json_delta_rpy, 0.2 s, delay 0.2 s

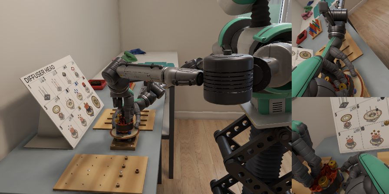R 526 91 878, 2 86 -51, 100 -2 2, 47, tips 18 4 124, 15 89 125, 6 44 74, -10 40 66, -21 39 59. L 505 137 931, 0 1 -100, -2 100 1, 7, tips 16 -35 124, 24 -57 125, 6 -57 124, -10 -43 56, -22 -42 51. Base. Camera 375 927 1296, 8 -94 -34, -100 -8 -2

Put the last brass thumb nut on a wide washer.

{"right": {"grip": 0.48, "thumb": {"thumb_x": -0.5, "thumb_y": 1.1, "thumb_z": 0.0}}, "left": {"position": {"x": 0.1, "y": -0.7, "z": 0.3}, "rotation": {"roll": -0.1, "pitch": 0.0, "yaw": -24.1}, "grip": 0.00, "thumb": {"thumb_x": -0.2, "thumb_y": 1.7, "thumb_z": 0.6}}}
